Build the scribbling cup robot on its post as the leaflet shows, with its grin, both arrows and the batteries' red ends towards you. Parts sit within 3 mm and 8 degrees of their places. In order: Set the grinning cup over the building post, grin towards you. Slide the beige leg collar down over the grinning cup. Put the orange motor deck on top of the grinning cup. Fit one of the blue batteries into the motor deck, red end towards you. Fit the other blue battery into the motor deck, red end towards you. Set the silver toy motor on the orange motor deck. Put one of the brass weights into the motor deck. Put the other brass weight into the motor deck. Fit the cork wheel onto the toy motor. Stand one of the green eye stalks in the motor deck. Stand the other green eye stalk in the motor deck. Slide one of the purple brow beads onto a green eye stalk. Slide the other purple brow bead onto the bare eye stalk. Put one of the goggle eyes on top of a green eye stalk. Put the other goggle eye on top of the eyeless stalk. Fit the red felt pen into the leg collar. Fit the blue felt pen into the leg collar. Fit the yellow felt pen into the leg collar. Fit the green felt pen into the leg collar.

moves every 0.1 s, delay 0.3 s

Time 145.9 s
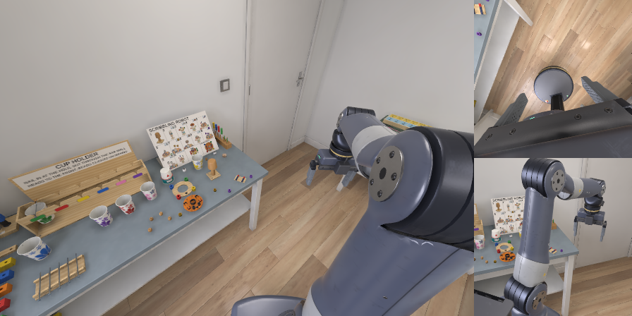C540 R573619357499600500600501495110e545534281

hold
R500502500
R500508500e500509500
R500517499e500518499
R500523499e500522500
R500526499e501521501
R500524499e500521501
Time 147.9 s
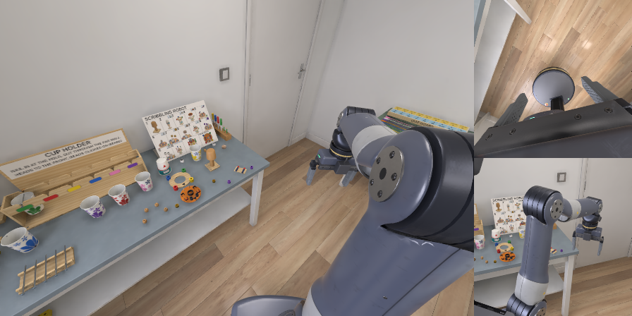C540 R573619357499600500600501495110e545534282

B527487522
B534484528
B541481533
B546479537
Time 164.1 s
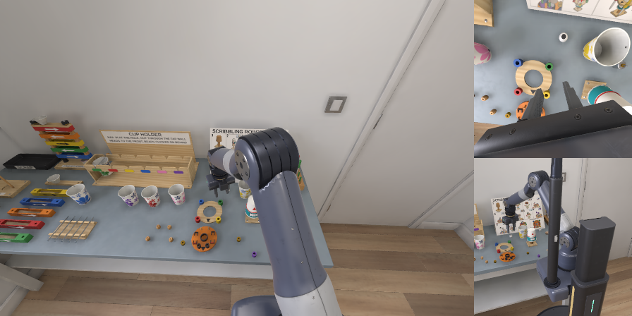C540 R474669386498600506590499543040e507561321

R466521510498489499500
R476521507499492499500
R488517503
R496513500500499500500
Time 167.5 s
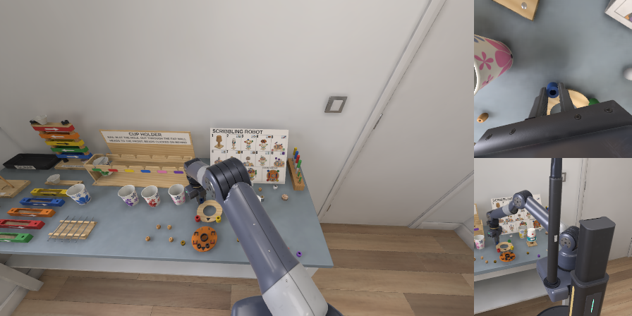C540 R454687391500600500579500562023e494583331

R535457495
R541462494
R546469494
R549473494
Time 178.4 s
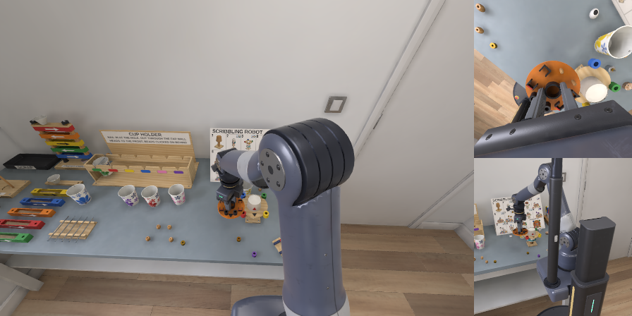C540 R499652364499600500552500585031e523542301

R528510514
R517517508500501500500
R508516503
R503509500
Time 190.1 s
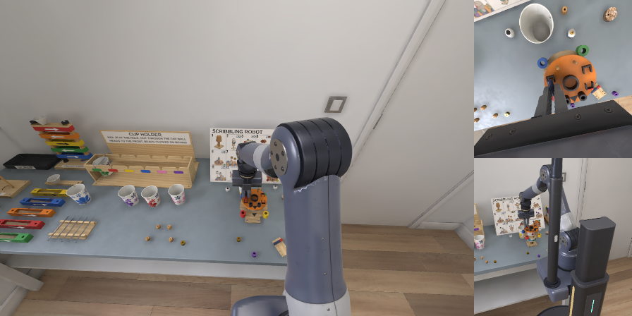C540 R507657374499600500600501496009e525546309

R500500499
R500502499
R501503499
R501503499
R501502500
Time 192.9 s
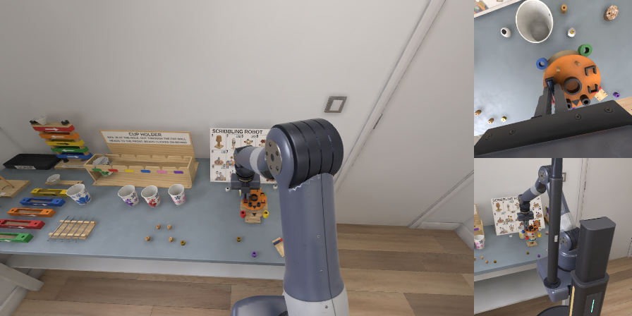C540 R507661373501600500600499495009e524547311

hold
R500498499
R501492499
R501485499500499500500
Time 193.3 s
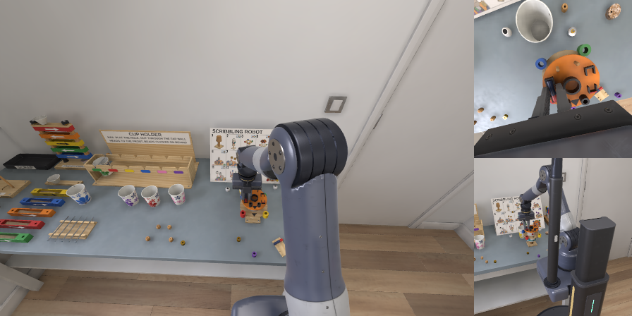C540 R507661373499600500600501495015e525547310

R505478496500493500500
R508475492500486500500
R513479488500479500500
R516486485500473500505
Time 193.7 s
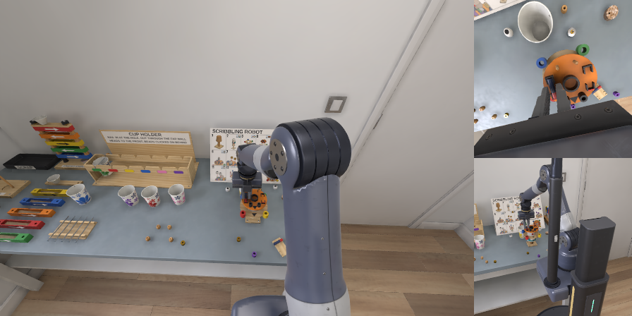C540 R508656373499600500600501497015e526545307

R518492483500470500500
R518496483499470499500
R518498484499470499500
R517499484500469500500
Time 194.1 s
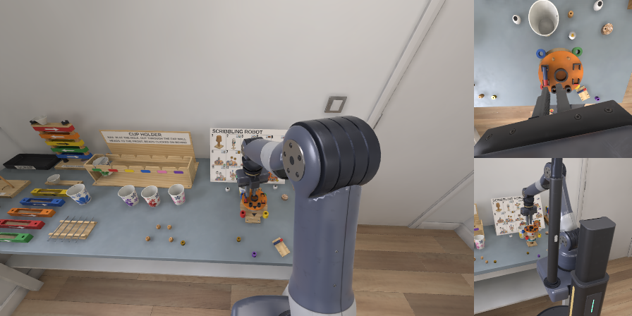C540 R514648367499600501593501537020e530540299

R517501483500469500500
R518502483500469499500
R518503484500470499500
R518503483500469500500
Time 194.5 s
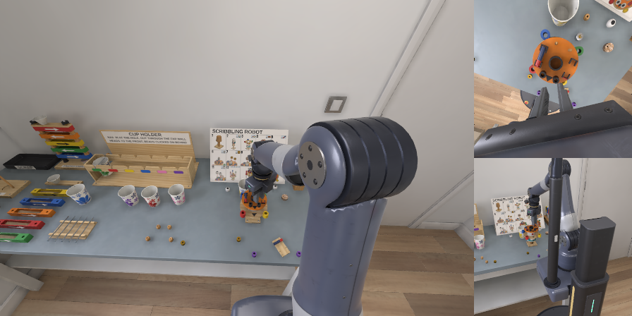C540 R522648360499600500567500575020e533538293

R517505483499469500500
R517508484499469500500
R517513484500470500500
R517517484500470500500
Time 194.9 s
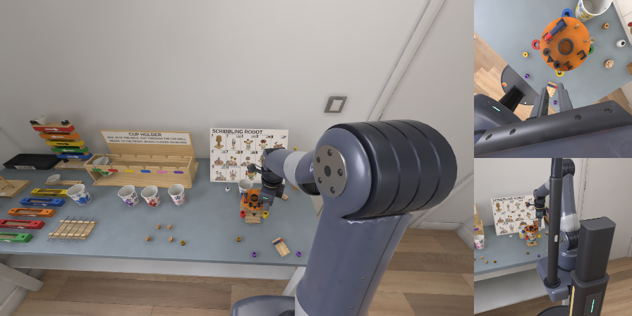C540 R529650353500600500526500597020e535536289

R518526484500469499500
R516536485500471499500
R513544487500476500500
R509546491500483500500
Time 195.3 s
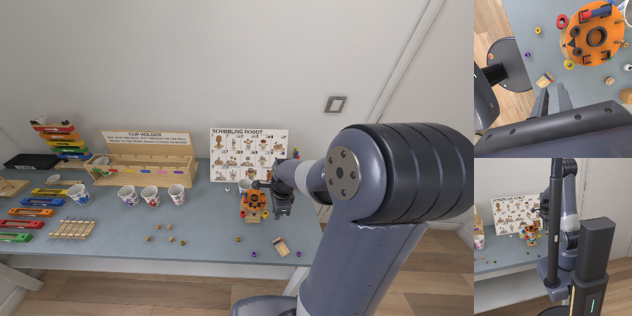C540 R536658346500600500481500598020e537536290

R506546494500490500500
R503540497500495500500
R501529499
R500518500
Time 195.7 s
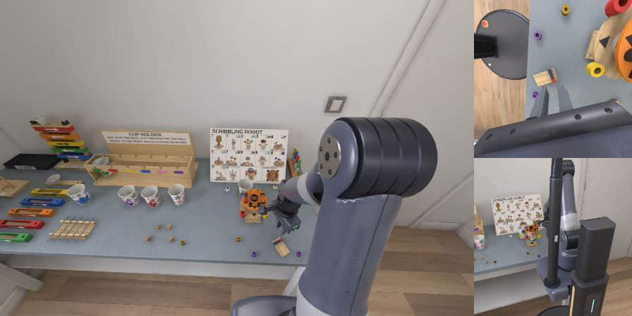C540 R540675342500600500456500590020e539543305

R500508500
hold
hold
R501504499
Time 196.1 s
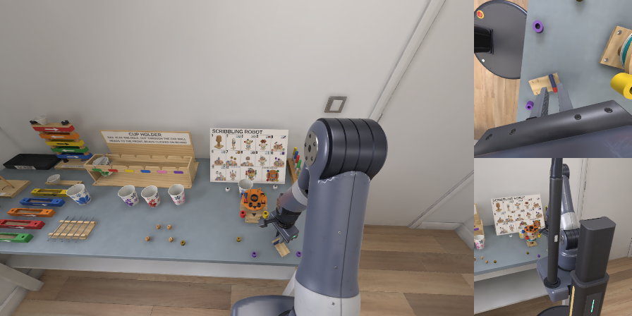C540 R541687342500600500454500589020e540548313

R502510500500501500500
R501514500
R501515500
R500512499
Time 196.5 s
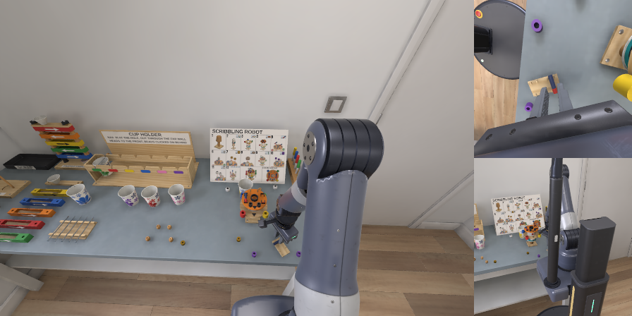C540 R541689342500600500455500589020e540549316

R500507499
hold
hold
R501499500501501500480
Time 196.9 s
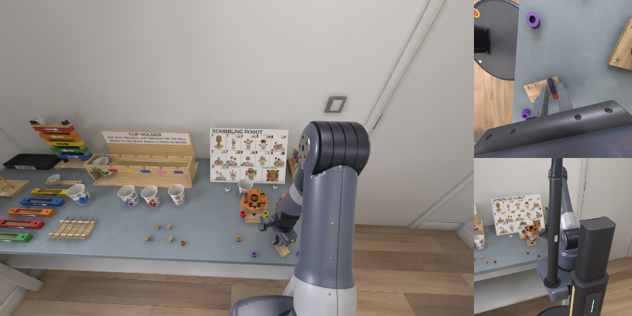C540 R541694342500600500455500589020e540553320

R501500500
R500500499500500500500
R500500499
hold
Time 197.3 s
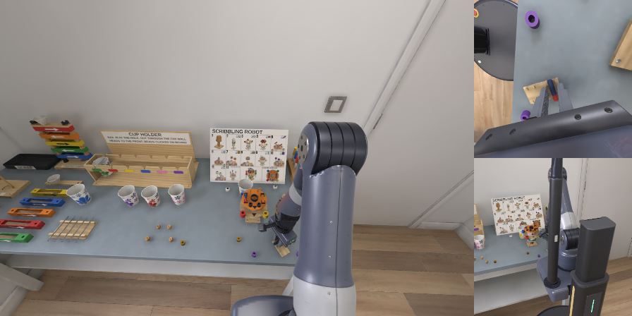C540 R541694342500600501456500590010e540553320

hold
R500493499
R500484500
R500470501500503500500
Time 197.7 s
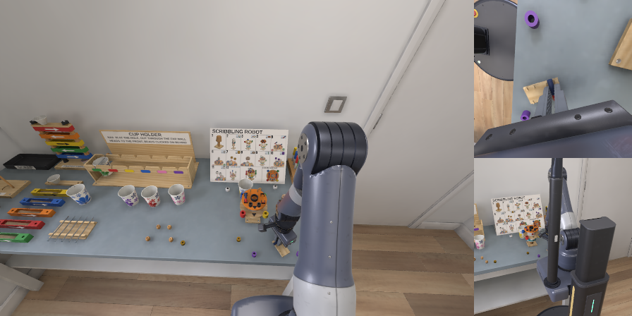C540 R541694342500600500455500589009e540553320

R499460503500508500500
R496454507500517500500
R494455512500525500500
R493462515500529500500
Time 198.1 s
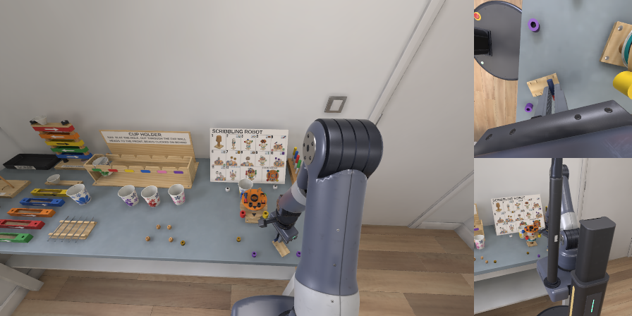C540 R541680343500600500463500593009e540546310

R492470516500530500500
R492475516500532500500
R492480516500533500500
R492483516500532500500
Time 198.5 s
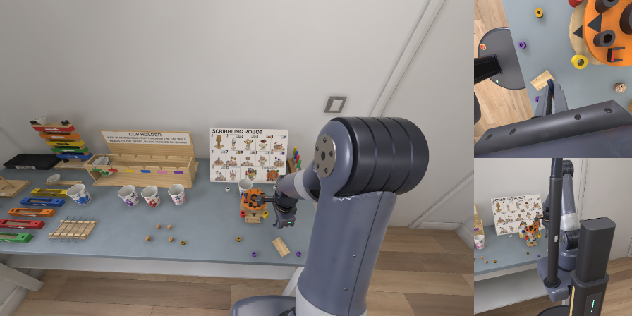C540 R537664350501600500506500600009e538539298

R492485516500531500500
R492486516500532500500
R492487515501532500500
R492488515501532501500
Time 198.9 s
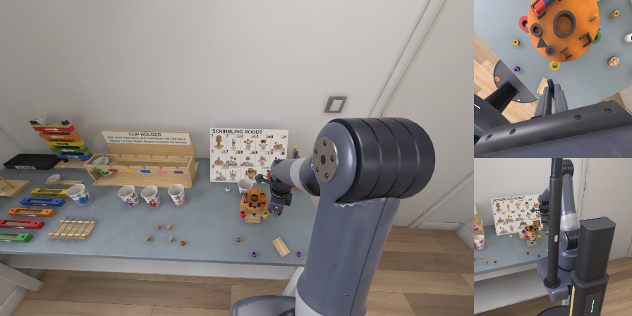C540 R534658356501600500547500588009e536539297

R492489516500532501500
R492490516500532500500
R492492516500532500500
R492495515501531500500
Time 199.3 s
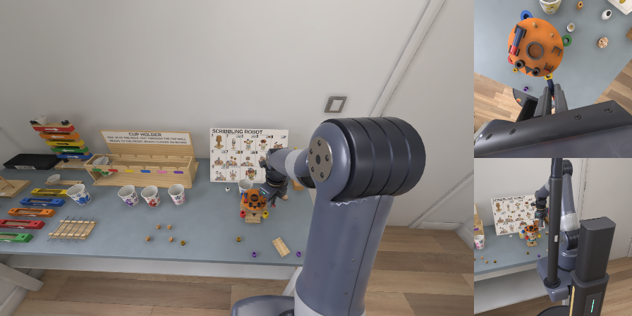C540 R530653363500600499582500557009e535540298

R493500515501530500500
R494509512500525501500
R496517509500518501500
R498516505501510500500
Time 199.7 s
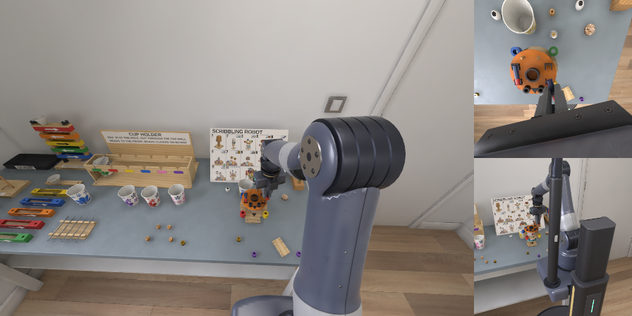C540 R527651370500600499599500513009e534542302

R499509501
R500503499
R501501499500500500500
hold
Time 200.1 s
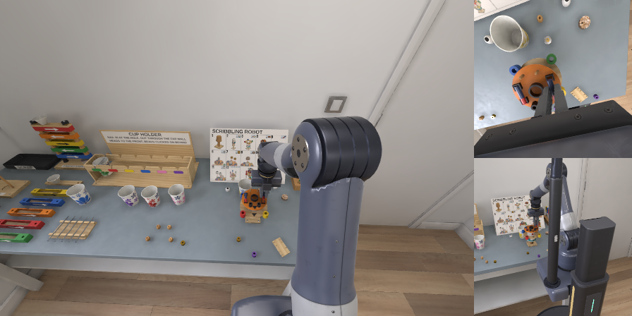C540 R525657373500600500600500496009e533544307

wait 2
R500500499
R500502500
R500503500500501500500
R501502500
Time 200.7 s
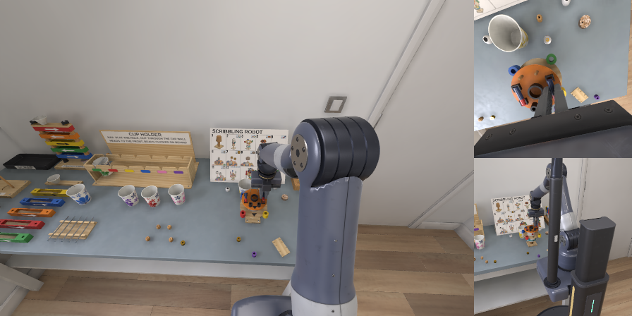C540 R525657373500600500600500496009e533544308

R501502499
R501502499
R500502499
R500502499
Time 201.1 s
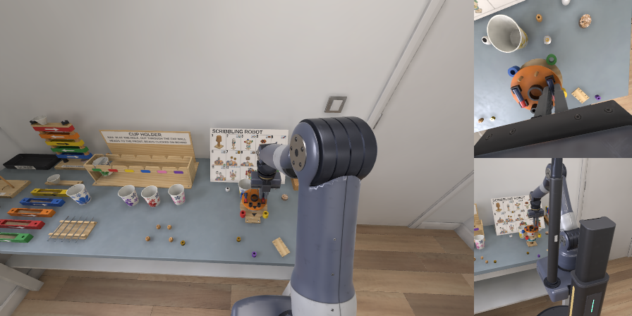C540 R525658373500600499600500495009e533545309

R500502499
hold
R501501500
hold
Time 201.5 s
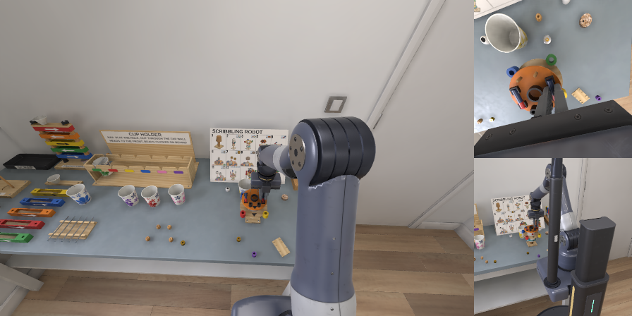C540 R525660373500600499600500495009e532545309

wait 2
R501502499500500502500
R502503499500500504500
R502506499500500504500
R502508499
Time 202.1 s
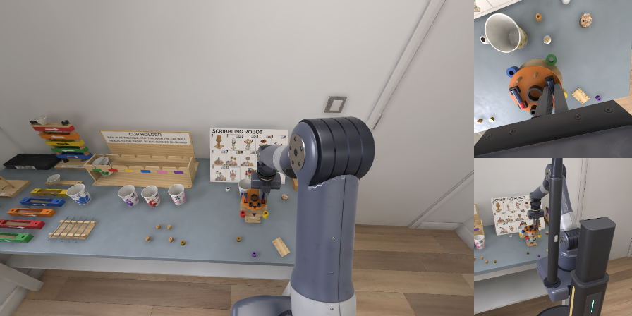C540 R525660373499600500600501495009e533545309

R502509499
R501509499
hold
R501509499
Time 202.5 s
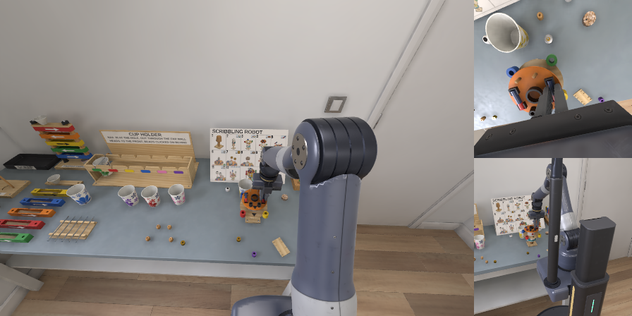C540 R526661373495600500600505495009e534546310

hold
hold
R500504499499500499500
R499499499499500498500
R499498499500500497500
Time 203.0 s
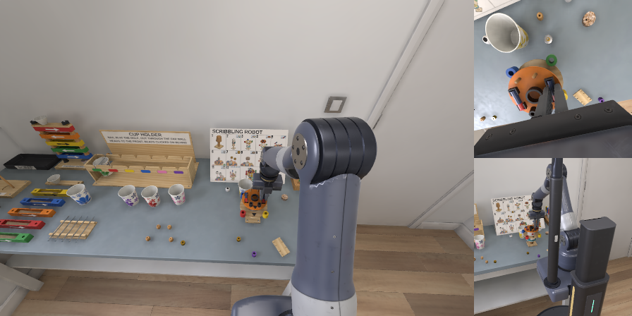C540 R526661373495600500600505495009e534546310

R499498499500500497510
R500498500500500498506
R500499500
hold
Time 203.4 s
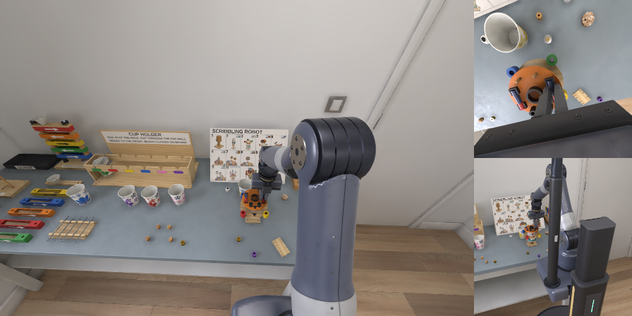C540 R526660373499600500600501495009e533546309

R500499499
R500492499
R501485500
R502477502499503500500
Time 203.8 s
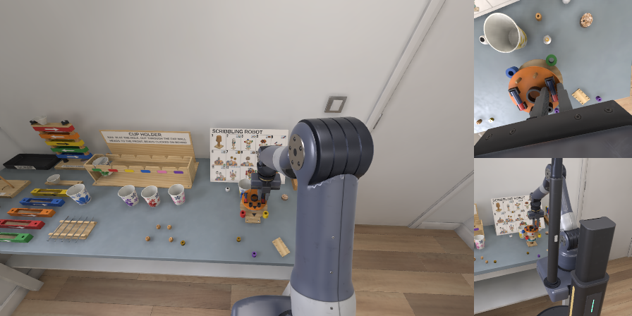C540 R525660373500600499600500495015e532546310

R502473506498507500500
R503480514497513501500
R505489522495519501525
R506500528493523502500
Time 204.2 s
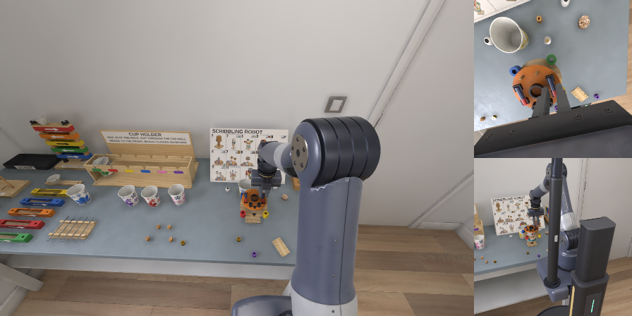C540 R526653374500600498600500492015e533544306

R506509530493525503500
R505520531494526503500
R505528528495524503500
R503536521496518503500
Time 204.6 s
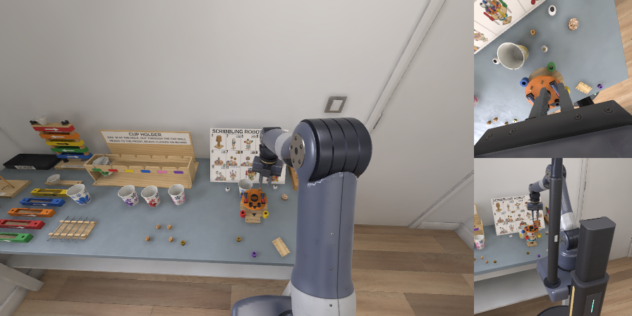C540 R527650384496599490593500464031e535551318

R503542515498513502500
R502541508499507501500
R501535503500503501500
R500525500
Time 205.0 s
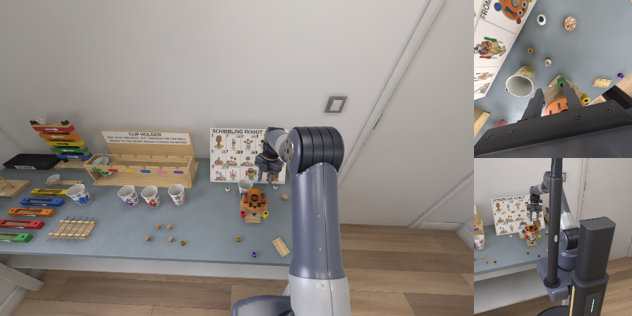C540 R529663395488598485577500436040e537565331

R500516499
R500508499
hold
hold
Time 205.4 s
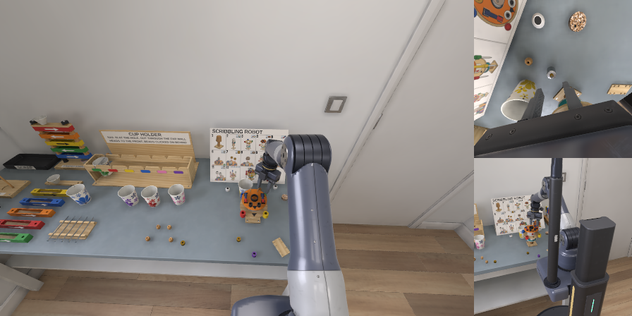C540 R529677396486598485574500432040e538571336

hold
R501509499
R501519500
R501526500
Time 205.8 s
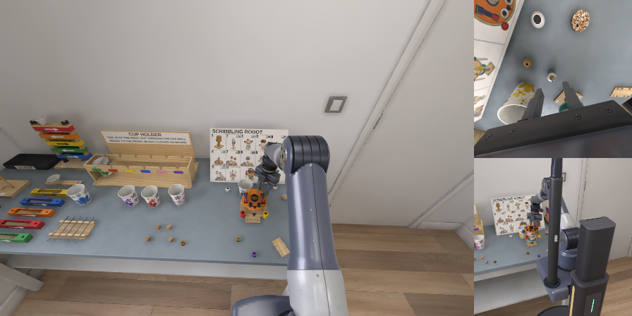C540 R529679397486598485574500433040e538571336

R500526499
R500519499
R500509499
R501502500
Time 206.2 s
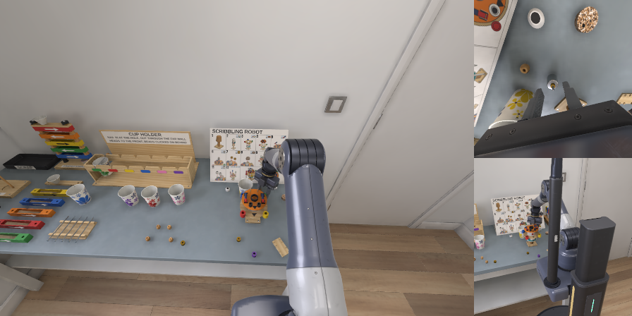C540 R529690396486598485574500433040e538577340

R501500499
hold
R500499499500500500460
hold
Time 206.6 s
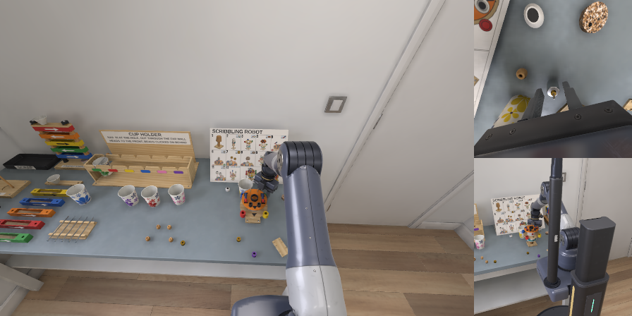C540 R529692397486598485574500433040e538578341

hold
hold
hold
hold
hold
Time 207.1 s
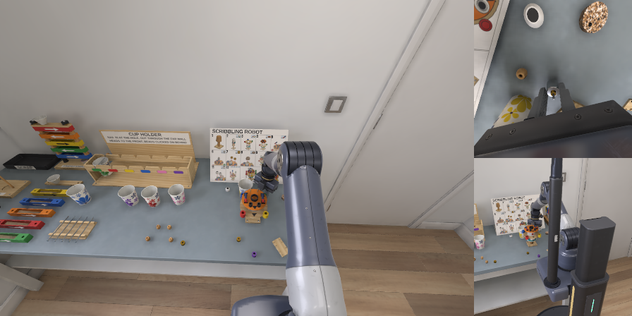C540 R529692397486598485574500433023e538578341

hold
R501492499
R500484499
R500471499
R500462498
R500454498
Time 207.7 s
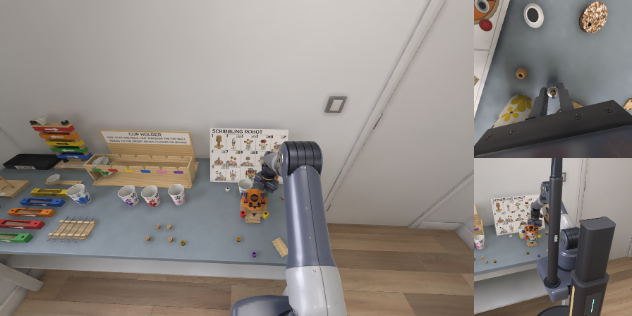C540 R529688397486598485574500433022e538576340

R499451496
R498449494
R497450492
R495452489
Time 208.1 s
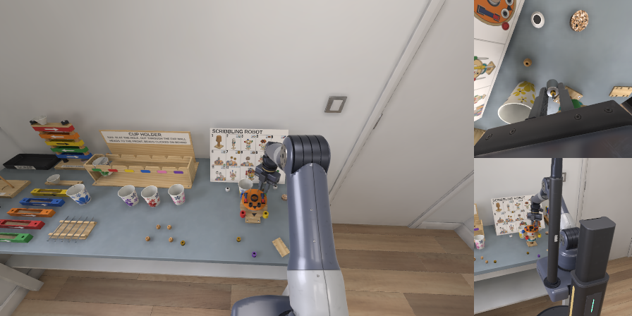C540 R529673396486598485574500433022e537566333

R492458485
R490470480
R488484476500501500500
R484497470
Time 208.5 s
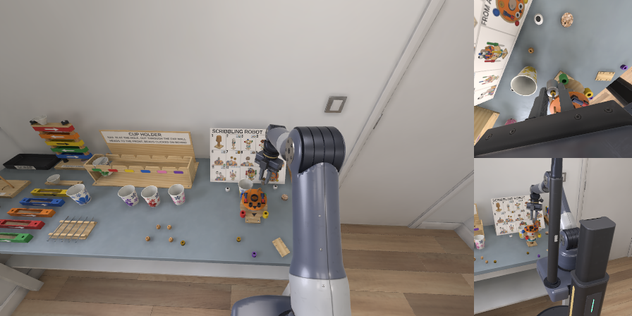C540 R527652393486598485574500433022e536556323

R481505465
R484511468
R488513475
R494511487
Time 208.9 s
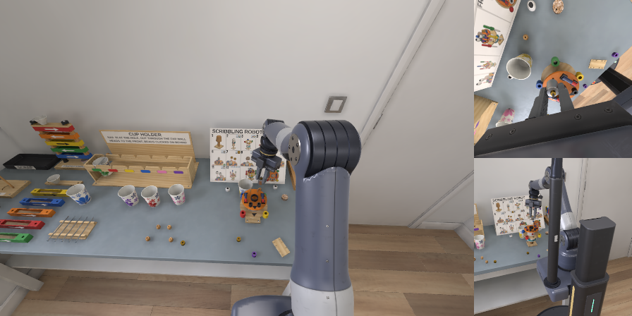C540 R520647380486598486573500432022e534548314

R498507496
R500504499
hold
hold
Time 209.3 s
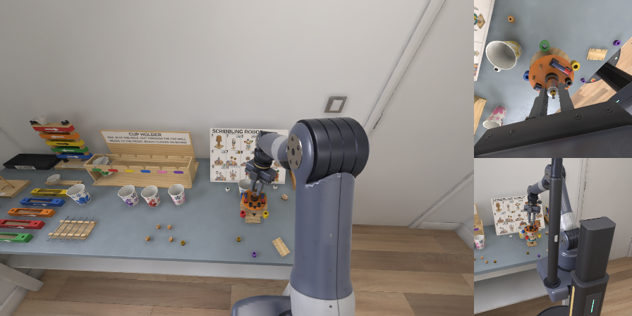C540 R516651373486598485573500432022e532547311

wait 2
R500501500
R500502500
R500502499
R501502499499500500500
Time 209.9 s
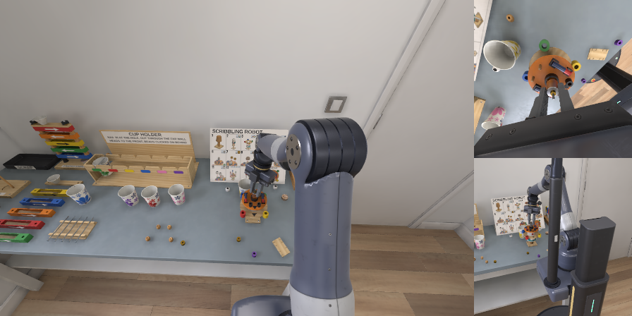C540 R516652373486598485573500432022e532547312

R501503499
R501503499
R500502499
R500501499
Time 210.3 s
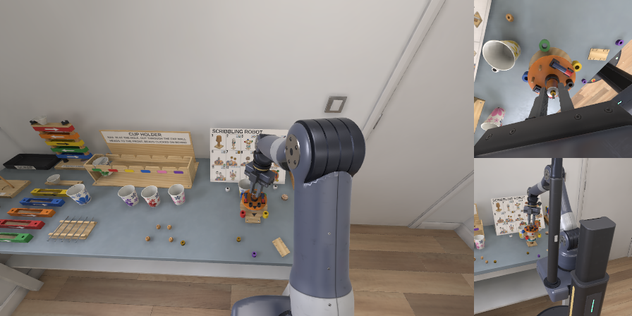C540 R516654373486598484573499432022e532548313

R500501499
hold
hold
hold
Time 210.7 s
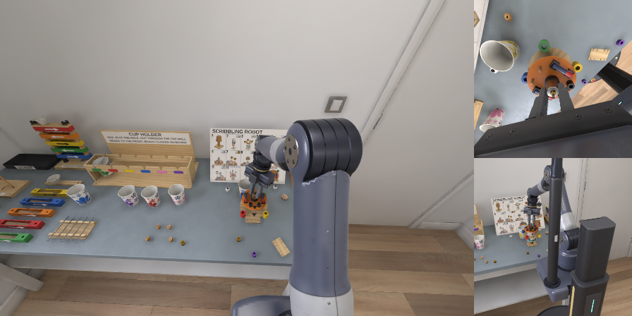C540 R516655373486598484573499432022e532548313

R501502499
R501505499
R501505499
R500505500
R500506500
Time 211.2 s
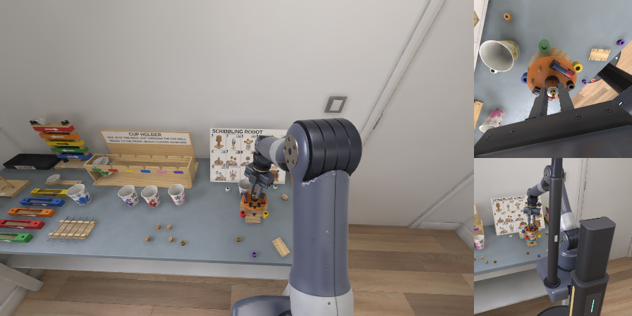C540 R516656373486598484573499432022e532549314

R500507499
R500507499
hold
hold
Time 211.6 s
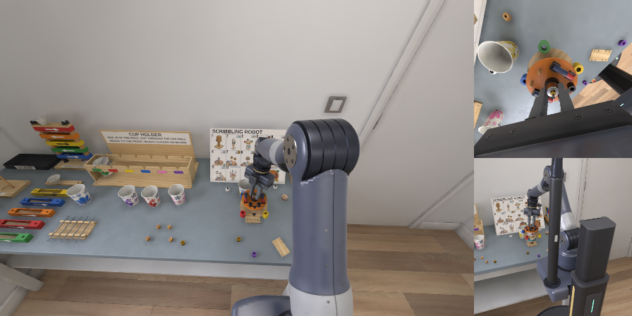C540 R516657373486598485573500432022e532549315

R500503499
R500499499500500500510
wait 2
R501499499
R501497499
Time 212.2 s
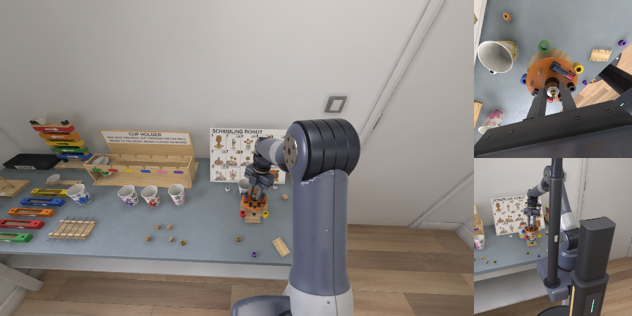C540 R516656373486598485573500432032e532549314

R501492499
R501485500
R501479499
R500477498500499500500
R496485492501496499500
